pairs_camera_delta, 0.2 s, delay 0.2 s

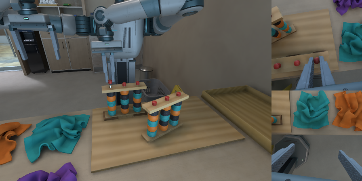R -415 -149 634, -1 87 49, -99 4 -10, 128. L -118 -51 656, 5 97 24, -97 11 -22, 17. Base. Camera 495, 2 -87 -48

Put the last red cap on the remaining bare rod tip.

R: position x=+0 y=+0 z=+0 rotation rx=-0.1 ry=+0.0 rz=+0.0 | L: position x=+2 y=+5 z=-6 rotation rx=-0.4 ry=+0.0 rz=+0.0 grip=-17 | base forward=+0 left=+0 turn_left=+0.0
